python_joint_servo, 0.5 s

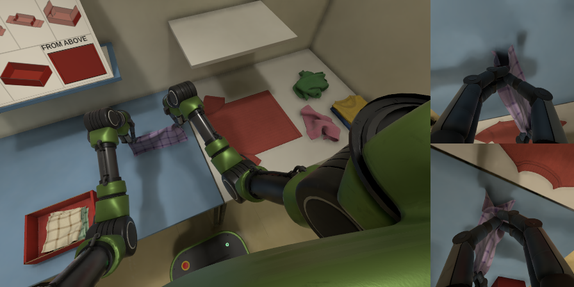R joints -10 22 87 10 -70 165, 647 -98 108, -1 0 -100, -90 -43 1, 0, tips 0 -11 144, 12 0 145, -12 0 145. L joints -10 21 88 11 -70 164, 646 105 107, 0 0 -100, 91 -42 0, 0, tips 0 11 143, 12 1 145, -12 2 144. Torso joints 653. Base. Camera 96 -27 842, 46 -21 -86, -41 -91 0
right.servo_j([-0.182, 0.376, 1.520, 0.182, -1.224, 2.873])
right.gripper.move(0.000)
right.move_thumb(0.000, -0.011, 0.144)
right.move_index(0.012, 0.000, 0.145)
right.move_middle(-0.012, 0.000, 0.145)
left.servo_j([-0.169, 0.366, 1.529, 0.185, -1.217, 2.870])
left.gripper.move(0.000)
left.move_thumb(0.000, 0.011, 0.143)
left.move_index(0.012, 0.001, 0.145)
left.move_middle(-0.012, 0.002, 0.144)
torso.move(0.653)
base.move(0.000, 0.000, 0.000)

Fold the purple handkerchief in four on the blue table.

right.servo_j([-0.206, 0.354, 1.664, 0.164, -1.347, 2.902])
right.move_thumb(0.000, 0.011, 0.132)
right.move_index(0.012, -0.016, 0.136)
right.move_middle(-0.012, -0.015, 0.136)
left.servo_j([-0.160, 0.333, 1.691, 0.192, -1.350, 2.872])
left.move_thumb(0.000, -0.010, 0.132)
left.move_index(0.012, 0.017, 0.136)
left.move_middle(-0.012, 0.015, 0.137)
